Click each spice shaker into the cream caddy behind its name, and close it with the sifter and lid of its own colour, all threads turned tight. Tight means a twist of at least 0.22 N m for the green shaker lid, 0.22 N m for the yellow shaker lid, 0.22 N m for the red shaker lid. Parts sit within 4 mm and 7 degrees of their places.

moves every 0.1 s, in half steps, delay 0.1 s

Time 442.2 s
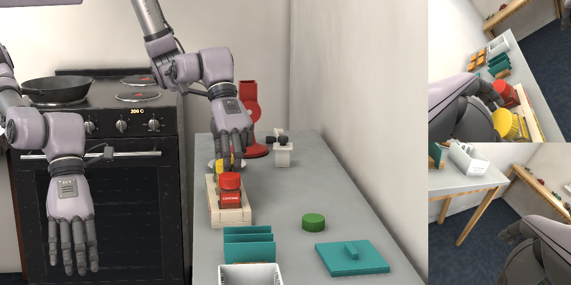C517 R438621486500600500530500405096t515488623i526605624m505606625r484606622l460602603e374549565 L502601546499600500451500587054t515488624i524419625m505419625r489460565l473463559e456570639

L500500496502384499500
L498500496502384499500
L501500497504386498500t500498500i500502500m500501501
L502500499504386498500t500495500i500505500m500504501
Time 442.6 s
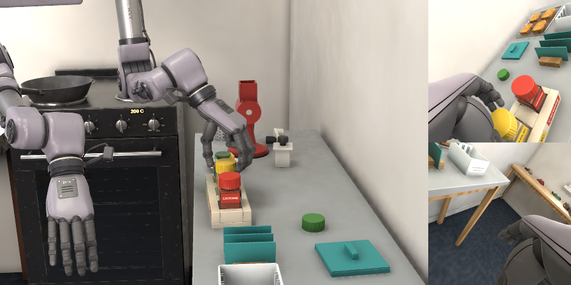C517 R438621486500600500530500405096t515488623i526605624m505606625r484606622l460602603e374549565 L502601545499600499403499523054t515488624i524419625m505419625r489460566l473463560e442570621

L502498499504388498500m500505500
L501498497504408498500t500495500i500505500m500505500
L500498500502434499500t500496500i500505500m500506500
L501500502502464499500t500496500i500505500m500502500
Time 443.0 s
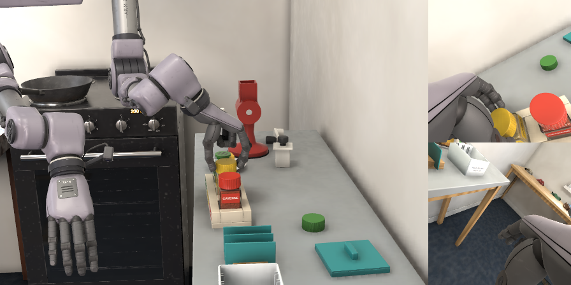C517 R438621486500600500530500405096t515488623i526605624m505606625r484606622l460602603e374549565 L502601545500600499411500454043t515483625i523425625m505424626r489460566l473463560e444565605

Lt500496500i500505500m500500499
L498500501t500499500i500501500m500502499
L498500501501500502500t500495499i500502500m500505499r500500499l500500499
Lt501491498i500504499m500507499r500500497l500500497
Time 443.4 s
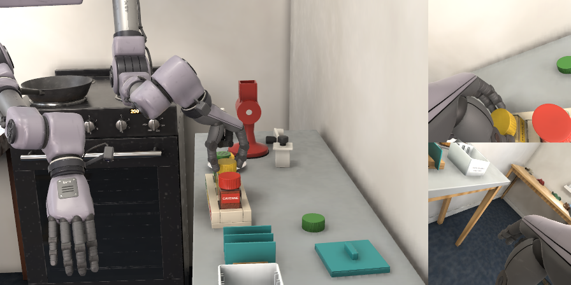C517 R438621486500600500530500405096t515488623i526605624m505606625r484606622l460602603e374549565 L503601545501600500417500445040t515481625i523427626m505425625r489460566l473463560e445564604

Lt501489498i500506499m500507499
L497500499500502500500r500500497l500500497
L497502499500514500500t501489498i500506499m500508498r500500497l500500498
L496506502500532500500l500500498
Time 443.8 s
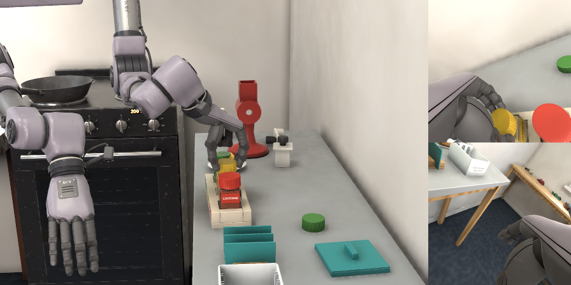C517 R438621486500600500530500405096t515488623i526605624m505606625r484606622l460602603e374549565 L502601545500600500416500446038t515479624i523427625m505425626r489460563l473463556e444564604

L496506502500552500500t500489498r500500497l500500498
L496504500500570500500
L496506502501592502500r500499497l500499498
L496506502501606502500
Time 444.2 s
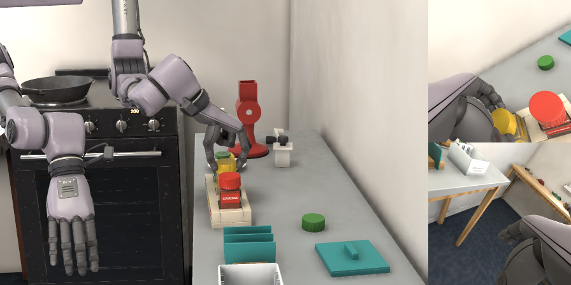C517 R438621486500600500530500405096t515488623i526605624m505606625r484606622l460602603e374549565 L502601545500600500401500484037t516479624i523428625m505426625r489460559l473463554e441568616

L497504503498612501500
L497504503498616501500m500506499r500499498l500499499
L498504505498618501500
L498504505498616501500
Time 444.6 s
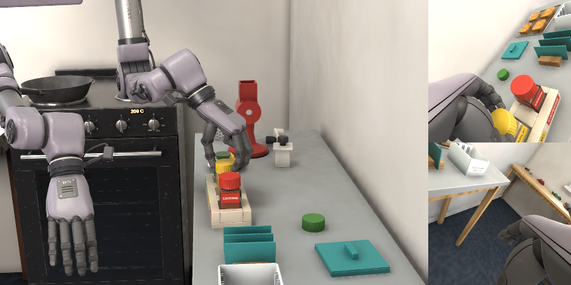C517 R438621486500600500530500405096t515488623i526605624m505606625r484606622l460602603e374549565 L501602545500600501420499560038t516480624i523428625m505427625r488458557l473461552e450570634

L500504504498618501500r500499499l500499499
L500506504500616500500
L502504504500616500500
L504504505499616503500
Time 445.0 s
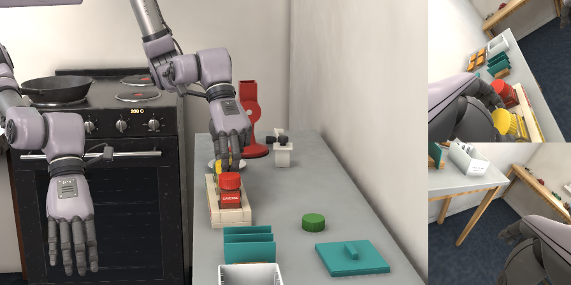C517 R438621486500600500530500405096t515488623i526605624m505606625r484606622l460602603e374549565 L501602546501600501490499599038t516480624i523429625m505427625r488457555l472460551e473564644

L504504505499616503500
L505504502501612502500
L504504500501602502500
L504504500499586503500t498488498
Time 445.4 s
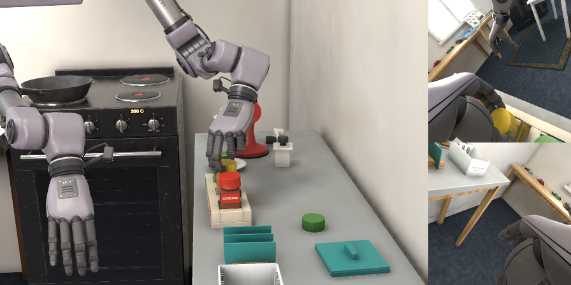C517 R438621486500600500530500405096t515488623i526605624m505606625r484606622l460602603e374549565 L501602547501600500564499577038t517480624i523428625m505427625r488457555l472460551e486557634

L504504500499566503500
L504502498501548502500t497491498i500504499m500504499
L502502499502526499500t499497500i500501500m500501500
L501504497t500501500i500499500m500500499
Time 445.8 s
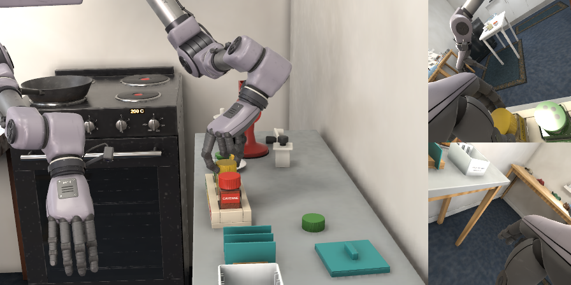C517 R438621486500600500530500405096t515488623i526605624m505606625r484606622l460602603e374549565 L502602547500600500590500543038t517480624i523428625m505427625r488457555l472460551e486555624

L501504497500500500500m500499500
L501502497500490500500t500501500
L502500499500472500500t500501500i500499500m500499500
L500500500500450500500t500503500i500497500m500497500
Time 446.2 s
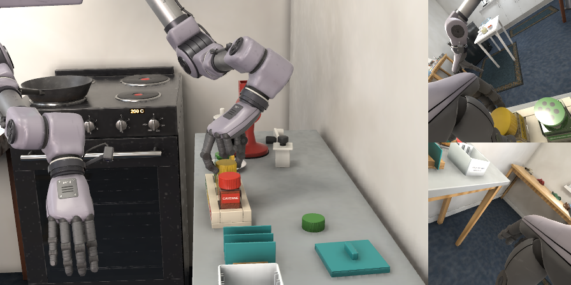C517 R438621486500600500530500405096t515488623i526605624m505606625r484606622l460602603e374549565 L502602546500600500589500546041t517482624i523426625m505425625r488457555l472460551e486556626

L498500501500422500500t500507500i501492500m500494500r500501503l500501502
L498500501500400500500t499505500m500494500r500503506l500501504
L497500499500388500500i500496500r500502508l500501504
L497498497500388500500t498500500r500501506l500501505
